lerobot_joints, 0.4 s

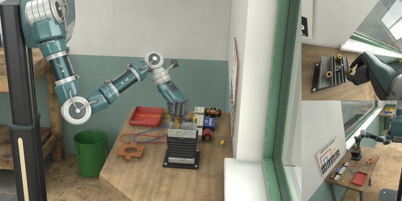R joints 16 15 -22 111 -12 -101 58, 515 -169 184, 0 1 -100, 76 -65 0, 9, tips 15 30 125, 15 64 126, 7 42 72, -10 39 63, -22 40 58. Torso joints 876. Base. Camera 475 -1678 829, -3 93 -36, 100 4 0
{"j1.pos": 15.6, "j2.pos": 15.4, "j3.pos": -21.9, "j4.pos": 111.0, "j5.pos": -12.3, "j6.pos": -101.0, "j7.pos": 57.5, "grip.pos": 9, "thumb_x.pos": 15.4, "thumb_y.pos": 29.7, "thumb_z.pos": 124.6, "index_x.pos": 15.0, "index_y.pos": 64.0, "index_z.pos": 125.5, "middle_x.pos": 6.8, "middle_y.pos": 42.4, "middle_z.pos": 72.2, "ring_x.pos": -9.8, "ring_y.pos": 39.5, "ring_z.pos": 62.7, "little_x.pos": -21.6, "little_y.pos": 39.5, "little_z.pos": 58.0, "t1.pos": 876.4, "forward.pos": 0.0, "left.pos": 0.0, "turn_left.pos": 0.0}

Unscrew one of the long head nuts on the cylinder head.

{"j1.pos": 20.3, "j2.pos": 6.9, "j3.pos": -21.8, "j4.pos": 102.4, "j5.pos": -25.9, "j6.pos": -114.8, "j7.pos": 75.1, "grip.pos": 9, "thumb_x.pos": 15.9, "thumb_y.pos": 30.0, "thumb_z.pos": 124.5, "index_x.pos": 14.8, "index_y.pos": 63.6, "index_z.pos": 125.4, "middle_x.pos": 5.8, "middle_y.pos": 43.5, "middle_z.pos": 73.8, "ring_x.pos": -9.8, "ring_y.pos": 39.5, "ring_z.pos": 65.0, "little_x.pos": -21.5, "little_y.pos": 39.4, "little_z.pos": 59.7, "t1.pos": 876.5, "forward.pos": 0.0, "left.pos": 0.1, "turn_left.pos": 0.0}
